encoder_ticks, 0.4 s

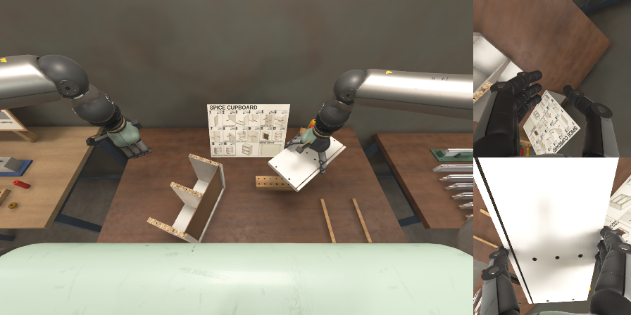R joints 100 50 -114 110 -71 -1 110, 491 -269 289, 2 1 -100, 78 63 2, 126, tips 0 -82 142, 23 80 143, 0 80 143, -23 80 143. L joints 118 62 -125 121 -71 -8 -9, 497 350 356, 24 8 -97, 87 43 25, 34, tips 0 26 145, 23 -25 147, 0 -25 147, -23 -25 146. Torso joints 923. Base. Head 0 57. Camera 125 0 856, 54 0 -84, 0 -100 0
3181,2616,754,3298,1235,2039,3298,126,0,-82,142,23,80,143,0,80,143,-23,80,143,3394,2758,622,3422,1240,1955,1950,34,0,26,145,23,-25,147,0,-25,147,-23,-25,146,923,0,0,2048,2049,2700

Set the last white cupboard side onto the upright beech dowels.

3253,2467,748,3301,1241,2112,3258,126,0,-34,151,23,53,151,0,49,152,-23,53,150,3396,2760,623,3424,1238,1956,1951,34,0,27,145,23,-25,146,0,-24,147,-23,-25,146,922,0,0,2048,2049,2700
